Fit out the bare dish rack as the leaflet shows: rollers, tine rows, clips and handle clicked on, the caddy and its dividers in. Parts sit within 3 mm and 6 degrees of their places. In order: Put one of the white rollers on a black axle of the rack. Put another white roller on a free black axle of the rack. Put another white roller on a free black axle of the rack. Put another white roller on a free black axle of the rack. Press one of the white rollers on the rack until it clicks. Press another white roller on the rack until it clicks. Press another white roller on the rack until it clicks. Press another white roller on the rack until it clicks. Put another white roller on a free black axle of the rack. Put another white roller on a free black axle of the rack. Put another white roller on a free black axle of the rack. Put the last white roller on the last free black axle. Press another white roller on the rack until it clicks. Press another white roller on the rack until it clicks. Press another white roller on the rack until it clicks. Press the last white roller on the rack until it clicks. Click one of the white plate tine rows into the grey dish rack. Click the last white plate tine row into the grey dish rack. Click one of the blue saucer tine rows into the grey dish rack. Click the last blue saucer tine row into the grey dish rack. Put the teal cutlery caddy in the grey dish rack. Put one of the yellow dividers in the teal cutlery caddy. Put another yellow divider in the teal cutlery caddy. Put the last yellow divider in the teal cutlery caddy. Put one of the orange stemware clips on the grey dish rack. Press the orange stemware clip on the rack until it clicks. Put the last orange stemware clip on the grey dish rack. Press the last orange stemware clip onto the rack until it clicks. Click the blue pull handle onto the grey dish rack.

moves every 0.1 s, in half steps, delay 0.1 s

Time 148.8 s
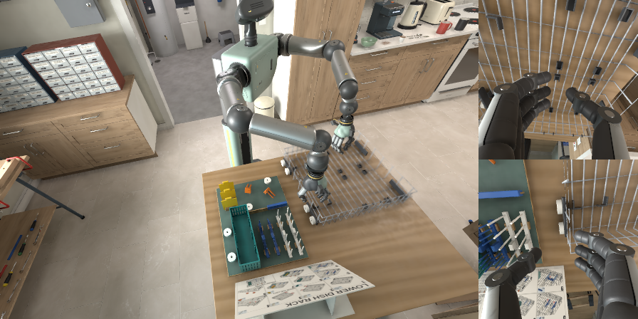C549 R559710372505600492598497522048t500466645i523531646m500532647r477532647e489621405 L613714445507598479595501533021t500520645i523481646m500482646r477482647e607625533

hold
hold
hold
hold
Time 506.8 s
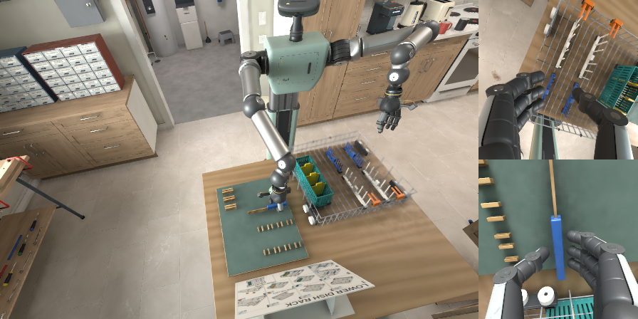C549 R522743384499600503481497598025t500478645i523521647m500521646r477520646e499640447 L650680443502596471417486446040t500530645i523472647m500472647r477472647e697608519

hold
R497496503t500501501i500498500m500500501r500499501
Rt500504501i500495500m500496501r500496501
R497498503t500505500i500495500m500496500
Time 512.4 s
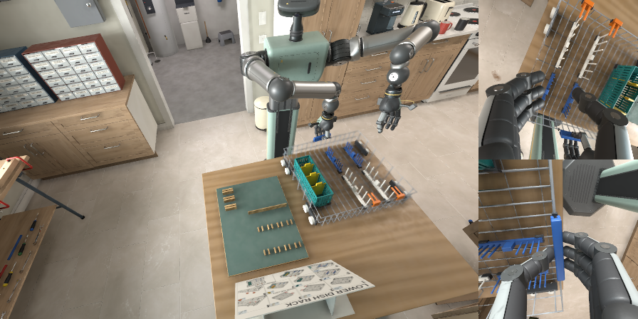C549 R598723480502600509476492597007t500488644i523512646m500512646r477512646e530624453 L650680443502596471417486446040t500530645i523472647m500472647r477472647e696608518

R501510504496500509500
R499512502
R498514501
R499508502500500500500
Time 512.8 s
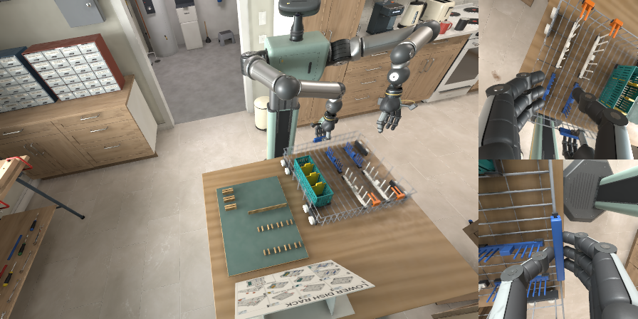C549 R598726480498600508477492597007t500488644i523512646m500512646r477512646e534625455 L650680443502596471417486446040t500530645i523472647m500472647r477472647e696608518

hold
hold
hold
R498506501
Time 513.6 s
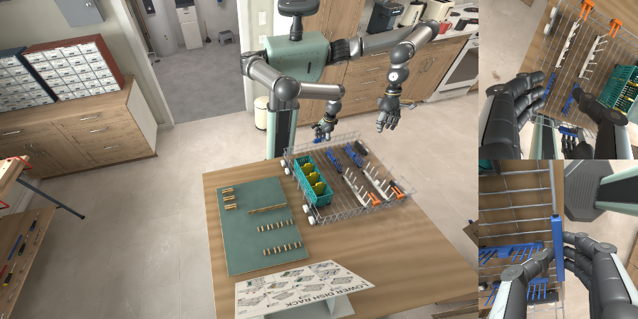C549 R598727480498600508477492597006t500488644i523512646m500512646r477512646e535626455 L650680444502596471417486446040t500530645i523472647m500472647r477472647e696608518

R498520501
R499510502t500528482i500483493m500484493r500482492
R499502502t500529481m500483492
R499494502t500530481i500482492m500482492r500481492
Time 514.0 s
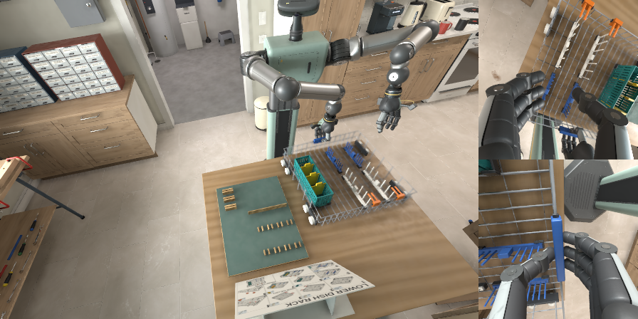C549 R598727480498600508477492597006t500489643i523513646m500513646r477512646e535626455 L650680443502596471417486446040t500530645i523472647m500472647r477472647e696608518

R499490502500500500500
R499490502
hold
hold
hold
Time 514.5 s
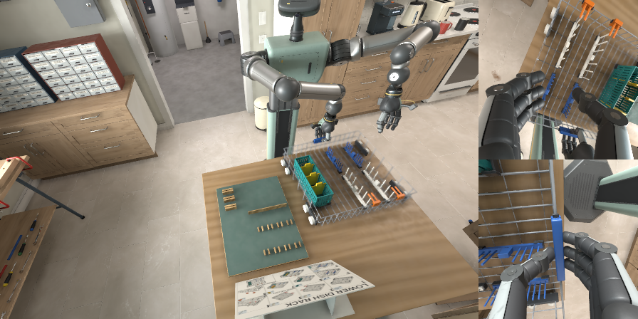C549 R598727480498600508477492597006t500489643i523513646m500513646r477512646e535626455 L650680443502596471417486446040t500530645i523472647m500472647r477472647e696608518

R499496502t500523487i500486495m500487495r500486494
R499500502t500508496i500495498m500495498r500495498
Rt500499500i500500499m500501500r500501500
Ri500501500
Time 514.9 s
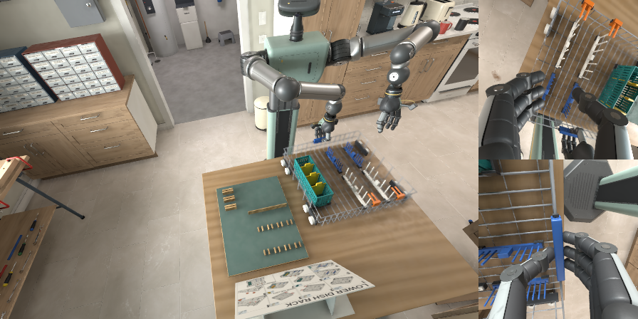C549 R598727480498600508477492597009t500487644i523514646m500513646r477513647e535626455 L650680444502596471417486446040t500530645i523472647m500472647r477472647e696608518

Rm500501500r500501500
R499496502t500500499i500501500
R499482502t500498500i500503500m500503500r500503500
R497462503t500492500i500507500m500507500r500508500e496472501
R492442510t500487501i500510500m500510500r500510500e490458501
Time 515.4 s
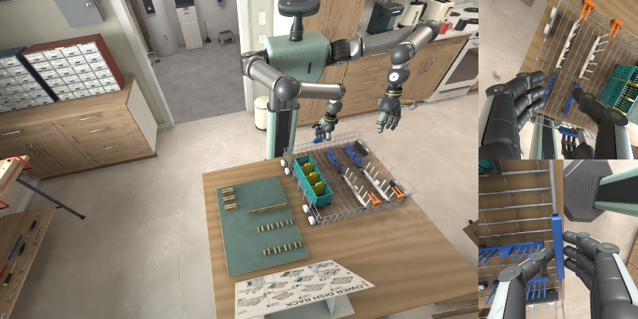C549 R599724480498600508477492597013t500485644i523516646m500516646r477516647e534623455 L650680443502596471417486446040t500530645i523472647m500472647r477472647e696608518

R488430518t500486501i500511500m500511500r500511500e489442505
R483422523t500486501i500512500m500512500r500511500e488430509
R484418527i500509500m500509500r500509500e486434510
R486428524t500493500e487440514
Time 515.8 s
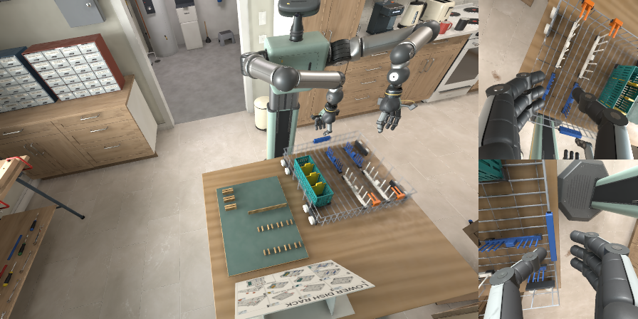C549 R596708484498600508477492597041t500470645i523529647m500529647r477529647e531609456 L650680443502596471417486446040t500530645i523472647m500472647r477472647e696608518

R489444520e490444515
R492470510e495464512
Re499488504
hold
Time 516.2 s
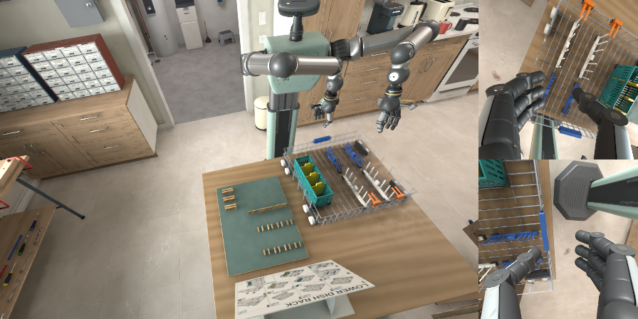C549 R595699487498600508477492597049t500466645i523533646m500533647r477533647e530601459 L650680444502596471417486446040t500530645i523472647m500472647r477472647e696608518

R499498502
hold
hold
hold
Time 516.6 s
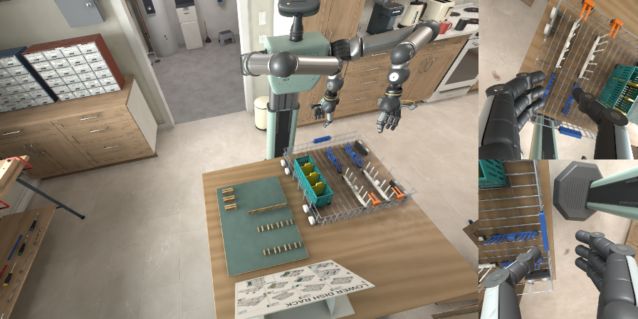C549 R595699487498600508477492597050t500465645i523533646m500533647r477533647e530601459 L650680443502596471417486446040t500530645i523472647m500472647r477472647e696608518

hold
hold
hold
hold
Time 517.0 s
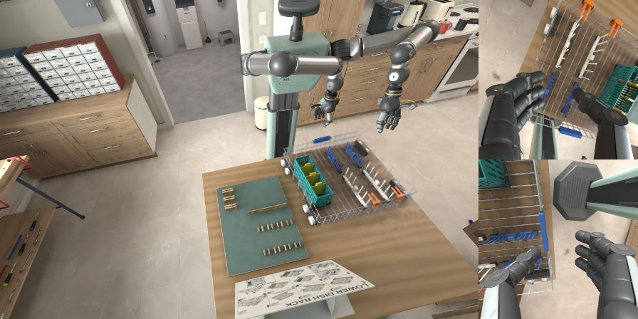C549 R595699487498600508477492597050t500465645i523533646m500533647r477533647e530601459 L650680443502596471417486446040t500530645i523472647m500472647r477472647e696608518

hold
hold
hold
hold
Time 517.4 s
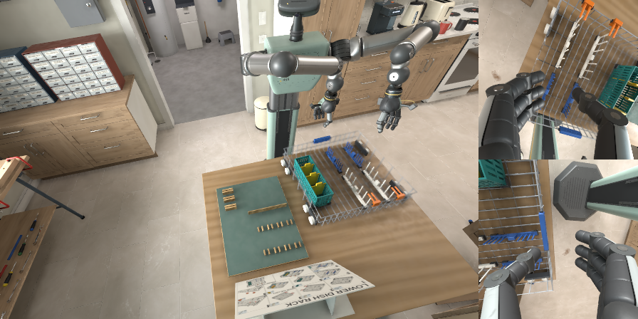C549 R595699487498600508477492597050t500465645i523533646m500533647r477533647e530601459 L650680443502596471417486446040t500530645i523472647m500472647r477472647e696608518

done
